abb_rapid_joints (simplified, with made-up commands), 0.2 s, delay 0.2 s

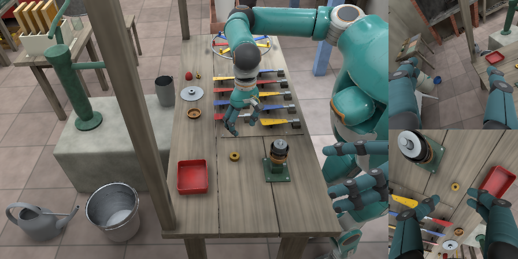R joints 94 54 -61 109 93 -94 63, 444 -95 990, 4 7 -100, 97 23 6, 52, tips 0 -35 146, 12 34 147, -12 34 147. L joints 40 86 26 125 -93 75 -87, 462 300 1267, 84 -33 -42, -50 -77 -39, 126, tips 0 75 145, 12 -74 147, -12 -74 147. Torso joints 457. Camera 715 518 1657, -13 -69 -71, -96 27 -9
T_ROB_R: MoveAbsJ [94.3,53.8,-61.3,109.4,93.0,-93.6,62.8], v10, fine, tool0;
T_ROB_R: g_MoveTo 51.9;
T_ROB_R: Set_thumb [0.0,-34.8,145.8];
T_ROB_R: Set_index [11.5,34.0,146.8];
T_ROB_R: Set_middle [-11.5,34.4,146.5];
T_ROB_L: MoveAbsJ [40.5,85.9,25.7,125.4,-93.5,74.6,-86.7], v10, fine, tool0;
T_ROB_L: g_MoveTo 126.1;
T_ROB_L: Set_thumb [0.0,75.2,145.4];
T_ROB_L: Set_index [11.5,-74.1,146.5];
T_ROB_L: Set_middle [-11.5,-74.1,146.5];
Set_torso [457.5];

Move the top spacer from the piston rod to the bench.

T_ROB_R: MoveAbsJ [98.1,49.8,-60.1,117.6,95.2,-93.7,107.2], v300, fine, tool0;
T_ROB_R: g_MoveTo 51.8;
T_ROB_R: Set_thumb [0.0,-35.0,145.8];
T_ROB_R: Set_index [11.5,33.5,146.7];
T_ROB_R: Set_middle [-11.5,34.5,146.5];
T_ROB_L: MoveAbsJ [40.4,85.8,25.5,125.4,-93.6,74.5,-86.7], v10, fine, tool0;
Set_torso [458.5];
